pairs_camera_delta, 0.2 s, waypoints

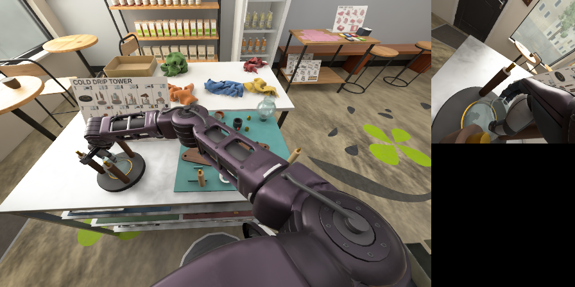R -410 55 550, 0 62 78, -92 -30 24, 41, tips 13 11 105, 20 65 105, 4 65 106, -9 36 47, -18 35 42. Base. Head -28 52. Camera 1398, 0 -62 -78

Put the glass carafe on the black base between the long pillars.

position x=+1 y=+0 z=+1 rotation rx=-0.1 ry=+0.2 rz=-0.1 grip=-14 thumb thumb_x=+0 thumb_y=+2 thumb_z=+0 index index_x=+0 index_y=+0 index_z=+0 middle middle_x=+0 middle_y=+0 middle_z=+0 ring ring_x=+0 ring_y=+0 ring_z=+0 little little_x=+0 little_y=+0 little_z=+0 | base forward=+0 left=+0 turn_left=+0.0
